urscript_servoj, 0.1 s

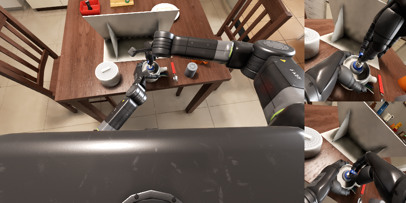R joints 66 23 -87 100 33 -70 70, 476 0 127, -1 4 -100, 97 24 -1, 11, tips 15 31 125, 21 56 125, 3 57 126, -12 51 121, -28 53 109. L joints 4 7 -39 95 -37 -41 120, 475 -6 51, 54 -65 -53, -77 -64 1, 96, tips 18 11 123, 23 -109 123, 5 -107 125, -11 -104 122, -28 -101 104. Torso joints 351. Base. Camera 51 -2 657, 37 -1 -93, -3 -100 0
servoj([1.1464, 0.4097, -1.5133, 1.7474, 0.5781, -1.2268, 1.2275]) # right
rq_move(226) # right
set_thumb([0.015, 0.031, 0.125]) # right
set_index([0.021, 0.056, 0.125]) # right
set_middle([0.003, 0.057, 0.126]) # right
set_ring([-0.012, 0.051, 0.121]) # right
set_little([-0.028, 0.053, 0.109]) # right
servoj([0.0645, 0.1145, -0.6747, 1.6503, -0.6528, -0.7129, 2.1021]) # left
rq_move(0) # left
set_thumb([0.018, 0.011, 0.123]) # left
set_index([0.023, -0.109, 0.123]) # left
set_middle([0.005, -0.107, 0.125]) # left
set_ring([-0.011, -0.104, 0.122]) # left
set_little([-0.028, -0.101, 0.104]) # left
set_torso([0.351])
set_base([0.000, 0.000, 0.0000])

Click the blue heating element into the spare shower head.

servoj([1.1649, 0.4143, -1.4986, 1.7695, 0.6012, -1.2524, 1.2222]) # right
rq_move(216) # right
set_thumb([0.015, 0.029, 0.125]) # right
set_index([0.021, 0.059, 0.125]) # right
set_middle([0.003, 0.060, 0.126]) # right
set_ring([-0.013, 0.054, 0.122]) # right
set_little([-0.028, 0.055, 0.109]) # right
servoj([0.0601, 0.1100, -0.6729, 1.6390, -0.6717, -0.7032, 2.1121]) # left
rq_move(19) # left
set_thumb([0.010, 0.003, 0.123]) # left
set_index([0.021, -0.097, 0.126]) # left
set_middle([0.006, -0.102, 0.126]) # left
set_ring([-0.010, -0.098, 0.123]) # left
set_little([-0.028, -0.101, 0.105]) # left
set_base([0.000, 0.000, -0.0001])
